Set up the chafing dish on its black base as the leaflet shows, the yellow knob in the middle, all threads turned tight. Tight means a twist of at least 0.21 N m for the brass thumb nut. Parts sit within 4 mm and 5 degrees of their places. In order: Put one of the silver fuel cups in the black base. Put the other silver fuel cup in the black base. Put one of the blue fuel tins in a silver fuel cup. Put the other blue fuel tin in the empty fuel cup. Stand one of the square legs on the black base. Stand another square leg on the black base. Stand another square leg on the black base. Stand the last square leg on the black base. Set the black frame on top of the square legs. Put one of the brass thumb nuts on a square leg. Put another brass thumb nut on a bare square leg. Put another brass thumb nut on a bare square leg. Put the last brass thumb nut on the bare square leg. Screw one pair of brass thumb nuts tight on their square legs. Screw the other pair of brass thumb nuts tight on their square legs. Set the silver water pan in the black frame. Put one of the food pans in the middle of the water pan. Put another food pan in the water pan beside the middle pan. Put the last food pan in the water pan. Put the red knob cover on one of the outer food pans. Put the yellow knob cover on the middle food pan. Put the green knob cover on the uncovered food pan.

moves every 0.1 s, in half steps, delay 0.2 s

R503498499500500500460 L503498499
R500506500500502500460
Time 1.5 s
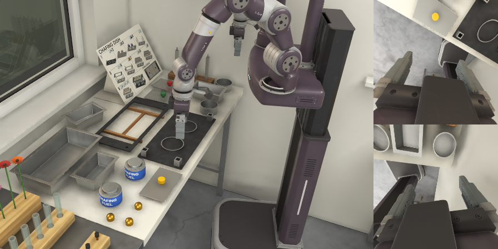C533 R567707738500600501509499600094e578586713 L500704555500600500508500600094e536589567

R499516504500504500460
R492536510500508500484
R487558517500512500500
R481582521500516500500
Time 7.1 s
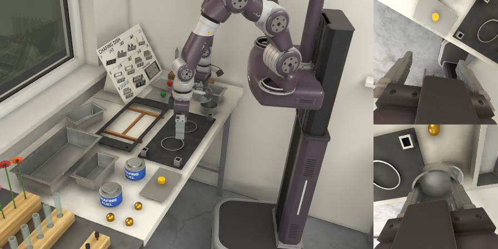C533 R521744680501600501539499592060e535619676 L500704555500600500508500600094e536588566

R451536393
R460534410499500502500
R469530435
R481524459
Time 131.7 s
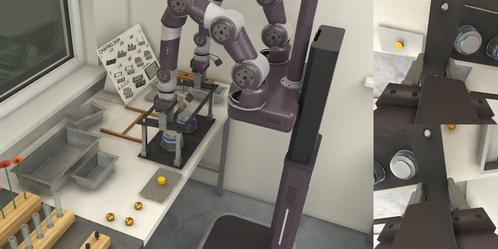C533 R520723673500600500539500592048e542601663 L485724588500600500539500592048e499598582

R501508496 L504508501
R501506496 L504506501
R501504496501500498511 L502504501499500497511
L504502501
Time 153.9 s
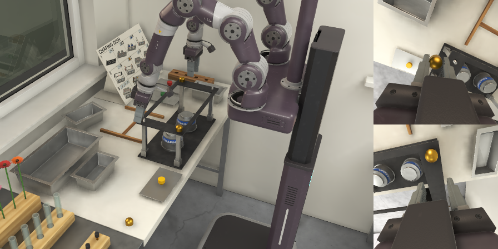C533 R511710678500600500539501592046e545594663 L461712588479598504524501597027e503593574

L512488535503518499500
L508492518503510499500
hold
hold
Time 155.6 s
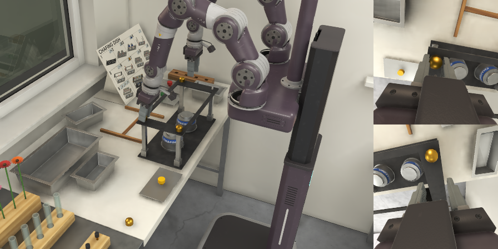C533 R511710677499600500539501592046e545593663 L463721596480598508539500592027e499601580

hold
hold
L502498501500500500519
hold
hold
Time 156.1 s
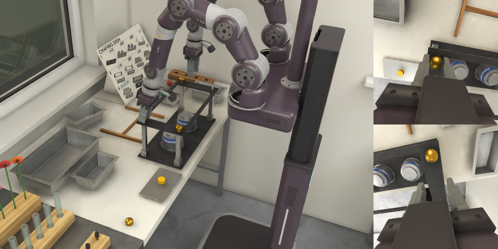C533 R511710677499600500539501592046e545593663 L463722596480598508539500592027e499601580

hold
R507498503500502500500 L503492499
R515498510500504500500 L503480499
R534498524500508500500 L503464497
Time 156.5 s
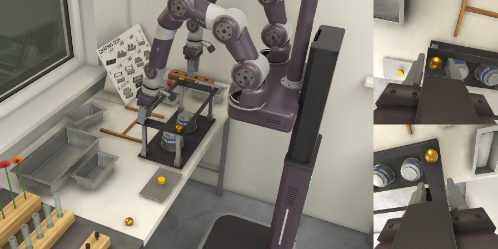C533 R511710678499600500540501592046e545594663 L463722596481598508539500592046e499601581

R556498538500512500500 L505448493
R576498553502518501500 L501444475
R597498560503522499500 L501460447499500497500
R610498559501526498500 L500484415498500495500
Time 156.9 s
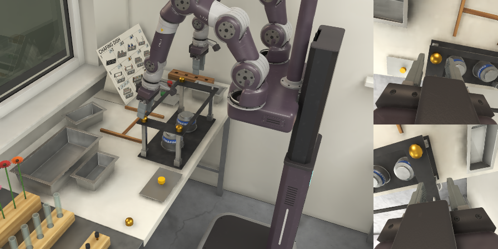C533 R520710684499600499546501589046e549592666 L463714595480598508539500592046e502595579

R614496554501526498500 L497504390497500492500
R618498545501526498500 L496520376497500492500
R622498538503526499500 L497532373495500492500
R625498531503526499500 L497538373494500493500
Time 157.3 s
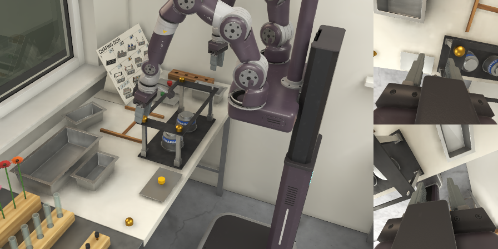C533 R545710696499600499562501578046e564589675 L462712574485599507539500592046e501592565

R626498522501526498500 L499542373494500493500
R629498515501526496500 L500546376496500494500
R630498507501526496500 L499548378497498492500
R622498499501524496500 L499550378495498492500
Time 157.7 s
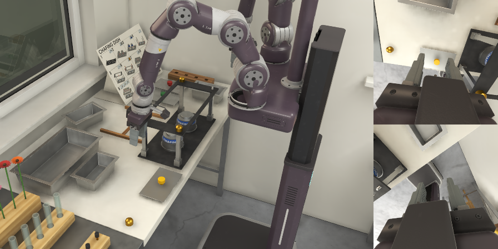C533 R568710701499600500574501567046e575587678 L461719552489599505539500592046e497597553

R607498494501522498500 L497552379494500493500
R584498493501516498500 L498556382494500493500
R558498494501510496500 L498558382494500493500
R532500495500506496500 L499556390494500493500
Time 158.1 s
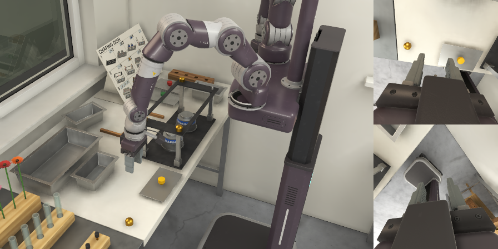C533 R591710700499600500584501554046e590586679 L460729528495600503539499592046e492608537

R514500497 L498554405
L498546431494500498500
L499532457496500499500
R501500503500500500500 L502520479
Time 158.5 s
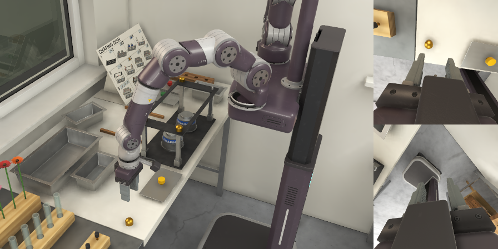C533 R597709699500600500586499551046e595586678 L459742506499600501539499592046e490624521

hold
hold
hold
L499510502498500499500
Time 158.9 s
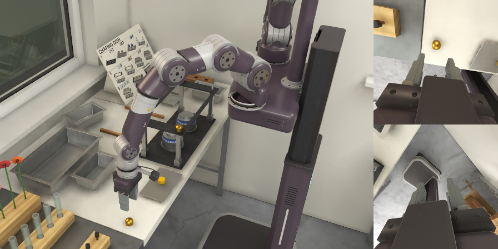C533 R597710699500600500586499551046e595586678 L459745503499600500539500592046e490627520

L497524501
L497548501
L497566501
Re501500498 L499578502e483570494
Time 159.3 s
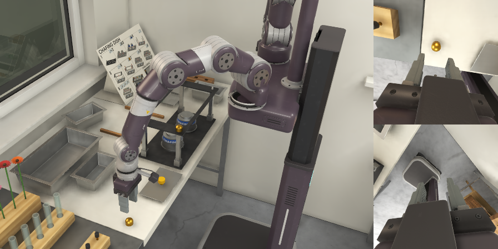C533 R597710699500600500586499551046e595586678 L458750503500600500539500592046e488632520

L500576500e485568494
Re503502499 L502558501
L502536501
L500514500
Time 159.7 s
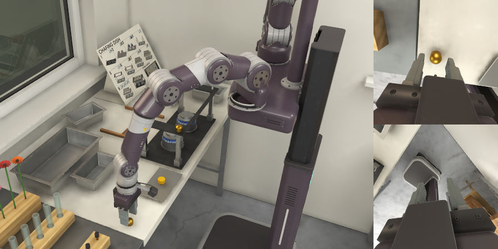C533 R597710699500600500586499551046e595586678 L458764503500600500539500592046e486643519

L504506501
hold
hold
L502498501500500500474
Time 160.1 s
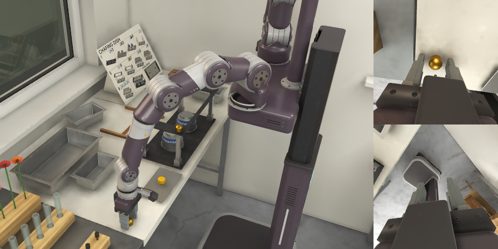C533 R597710699500600500586499551046e595586678 L458767503500600499539501592046e486647519

hold
hold
hold
L500492500
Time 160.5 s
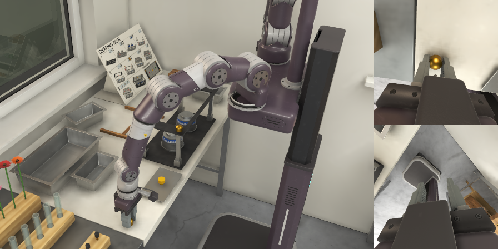C533 R597710699500600500586499551046e595586678 L458767503500600499539501592027e486647519

L500480500500500500492
L500460500
L502436501
L503414503
L503400508
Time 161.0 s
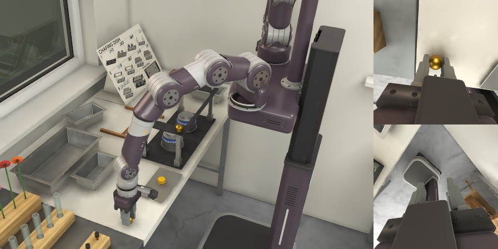C533 R597710699501600500586499551046e595586678 L458762503500600499539501592027e486640519

L507398526
L513402556
L520414587
L526428606
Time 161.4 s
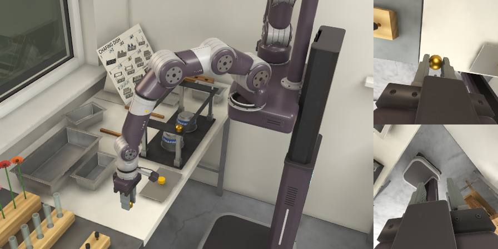C533 R597710699501600500586499551046e595586678 L458745505499600499539501592027e488626521

L529438616
L533448622
L536456625
L538462626
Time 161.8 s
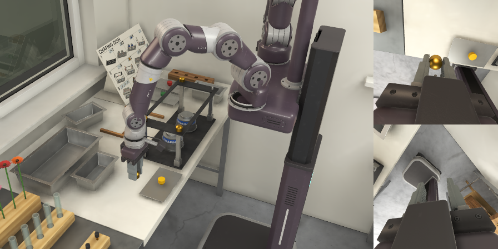C533 R597710699501600500586499551046e595586678 L463729525499600499539502592027e491608535

L540466626
L542468625
L544472626
L547474625
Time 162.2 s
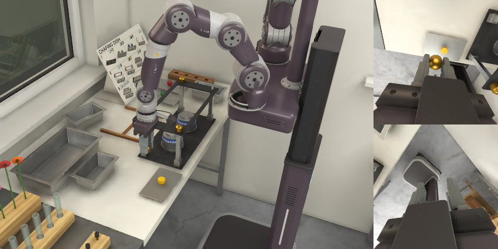C533 R597710699501600500586499551046e595586678 L472720553499600498539502592027e497596557

L548476625
L551478624
L556480624
L556482622
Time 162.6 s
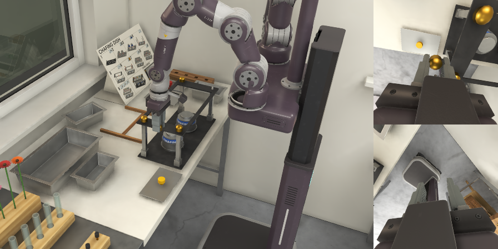C533 R597710699501600500586499551046e595586678 L482715579499600498539502592027e506591574

L558484623
L561484622
L561486622
L564488619
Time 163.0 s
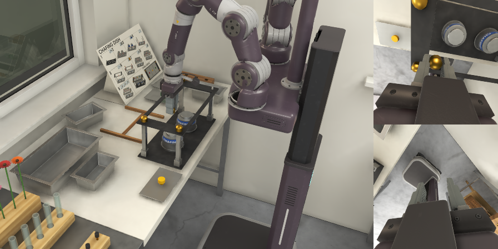C533 R597710700501600500586499551046e595586678 L494712604499600498539502592027e516590589

L567488617
L567490617
L569490616
L572492615
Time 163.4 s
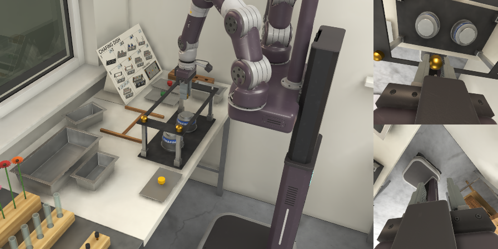C533 R597710700501600500586499551046e595586678 L507709628499600498539502592027e527591601

L572494613
L574498609
L571500600
L562504586
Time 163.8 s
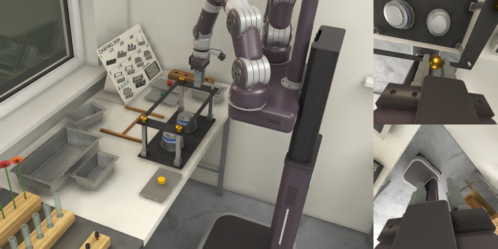C533 R597710700500600500586499551046e594586678 L520708648499600498539502592027e534595610

L547506563
L530506539
L516506519503500499500
hold
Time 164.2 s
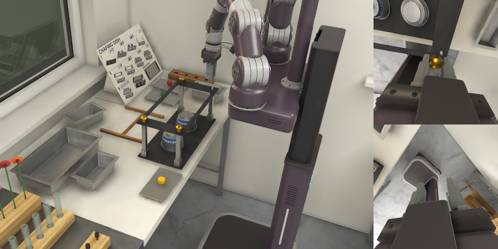C533 R597710700500600500586500551046e594586678 L533709667500600498539502592027e542603619

L502500501
R501498498
hold
hold
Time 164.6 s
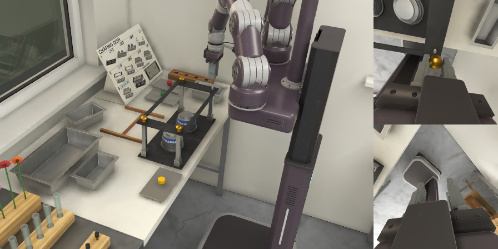C533 R597710700500600500586500551046e594586678 L534710668500600499539501592027e543603620

hold
L498498495
hold
hold
hold
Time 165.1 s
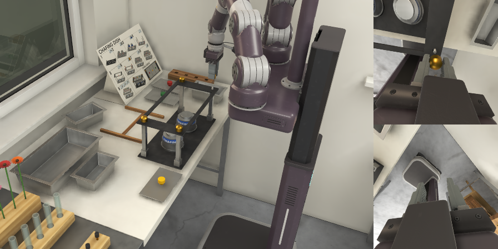C533 R597710700500600500586500551046e595586678 L534710668500600499539501592027e543603620

L501508496
L504522495
L504538495
L504546495
L502540494
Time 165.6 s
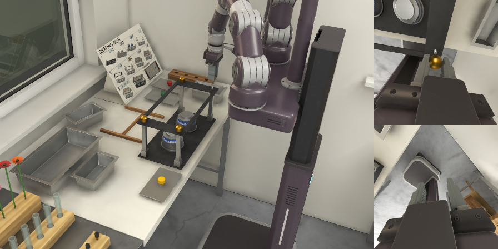C533 R597710700500600500586500551046e595586678 L534713668500600499539501592027e543606621

L501526496
L501516498
L501512498
L501506498
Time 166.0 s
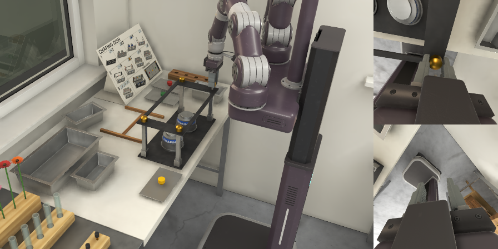C533 R597710700500600500586500551046e595586678 L535721667500600499539501592027e542610623

L501502498
hold
hold
L499498497500500500519
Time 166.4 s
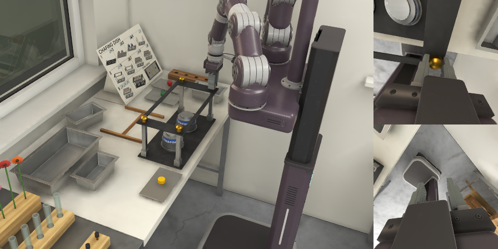C533 R597710700500600500586500551046e595586678 L535722667500600499539501592027e542611624

hold
hold
hold
L501496496
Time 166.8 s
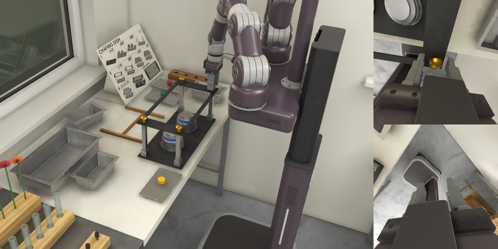C533 R597710700500600500586500551046e595586678 L535722667500600499539501592046e542611624

L501486496
R499498497500498500497 L501472496500498500500
R490498492500484500500 L498450493500494500500
R478496485500466500500 L493438480500486500497
R459496474500436500500 L481440450500460500500
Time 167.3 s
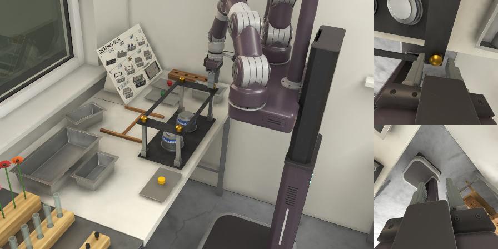C533 R596710699500600500584500554043e594586678 L535717667500600499537501593046e543607622

R443496465502412501500 L467452417500430500500
R433494462501398503500 L458468392500408500500
R430494460499392502500 L452482379501396498500
R429496462499392502500 L452494375500392500500
